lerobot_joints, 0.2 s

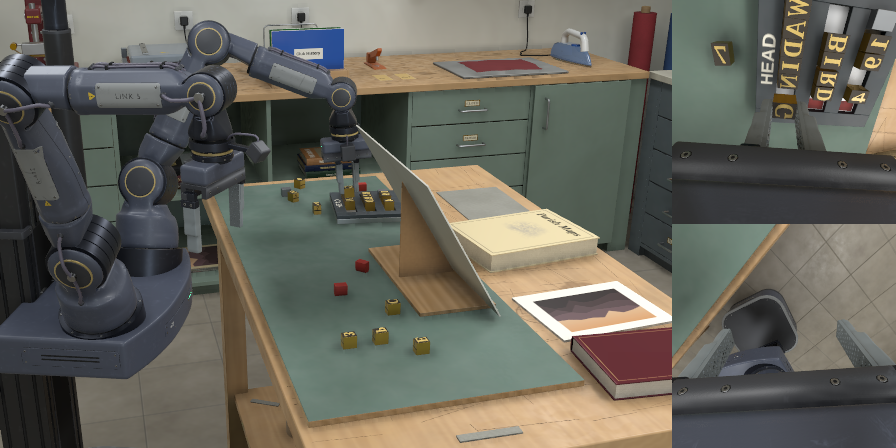R joints 1 -5 -4 90 -20 93 14, 341 -350 1094, 0 0 -100, -35 -94 0, 110. L joints -1 23 -10 86 -18 65 101, 502 323 948, 7 2 -100, 97 22 8, 23. Torso joints 435. Base. Camera 636 -1588 1587, -8 93 -36, 100 9 0
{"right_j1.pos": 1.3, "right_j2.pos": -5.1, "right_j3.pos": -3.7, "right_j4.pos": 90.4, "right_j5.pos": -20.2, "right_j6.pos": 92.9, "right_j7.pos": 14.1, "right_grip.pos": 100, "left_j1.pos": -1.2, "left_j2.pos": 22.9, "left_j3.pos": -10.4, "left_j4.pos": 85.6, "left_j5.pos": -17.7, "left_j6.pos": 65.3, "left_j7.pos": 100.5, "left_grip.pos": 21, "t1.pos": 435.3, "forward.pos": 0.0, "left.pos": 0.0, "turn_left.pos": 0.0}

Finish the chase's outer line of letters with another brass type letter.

{"right_j1.pos": 1.3, "right_j2.pos": -5.1, "right_j3.pos": -3.7, "right_j4.pos": 90.4, "right_j5.pos": -20.1, "right_j6.pos": 92.9, "right_j7.pos": 14.1, "right_grip.pos": 100, "left_j1.pos": -0.9, "left_j2.pos": 24.0, "left_j3.pos": -10.1, "left_j4.pos": 85.4, "left_j5.pos": -17.8, "left_j6.pos": 63.8, "left_j7.pos": 99.3, "left_grip.pos": 0, "t1.pos": 435.3, "forward.pos": 0.0, "left.pos": 0.0, "turn_left.pos": 0.0}
